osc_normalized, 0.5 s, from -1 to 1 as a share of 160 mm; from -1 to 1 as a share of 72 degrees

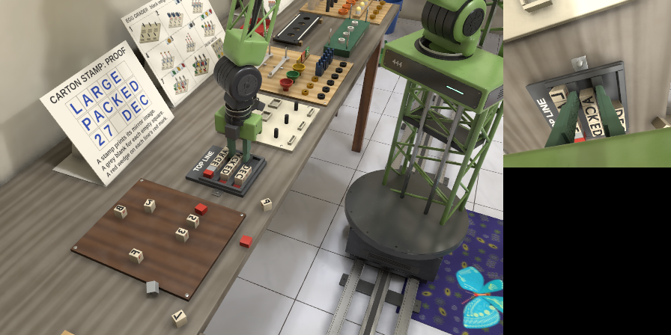R 776 -80 842, 0 0 -100, -46 89 0, 30. Base. Camera 1324 701 1611, -46 -61 -64, -80 60 0

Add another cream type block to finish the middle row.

[0.018, 0.059, 0.179, 0.000, 0.000, 0.038, 0.43, 0.000, 0.000, 0.000]
